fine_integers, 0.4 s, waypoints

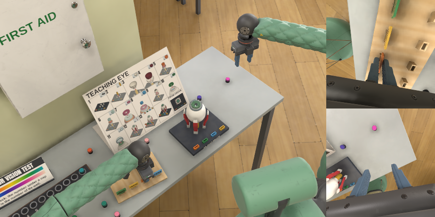R 765 -324 241, 0 0 -100, -1 -100 0, 51. L 511 270 42, 0 0 -100, 99 11 0, 10. Base. Camera -231 373 1418, 60 -18 -78, -38 -92 -8
76482,-32422,24127,31405,-85,-68,5108,51086,27050,4193,-20949,-23375,32,972,0,0,0

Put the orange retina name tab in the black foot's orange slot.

76460,-32430,24142,31432,-104,-165,5108,51179,27069,4510,-20954,-23388,30,15,3,-3,-7
